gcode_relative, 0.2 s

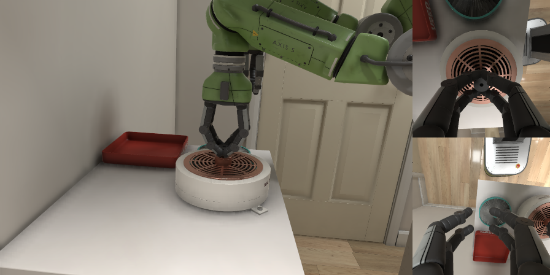R 370 -273 178, 0 0 -100, 0 100 0, 30, tips 18 -23 147, 18 23 147, -18 23 147, -18 -23 147. L 450 -21 93, 0 0 -100, -98 21 0, 0, tips 20 3 145, 18 -5 146, -18 -6 145, -18 7 146. Base. Camera 515 586 298, -5 -96 -29, -100 3 5

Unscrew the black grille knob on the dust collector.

T1 G91 G1 X0.0 Y0.0 Z0.0 A0.0 B0.0 C0.0 S29.7
T2 G91 G1 X0.2 Y-0.9 Z0.1 A0.1 B0.0 C12.3 S0.0
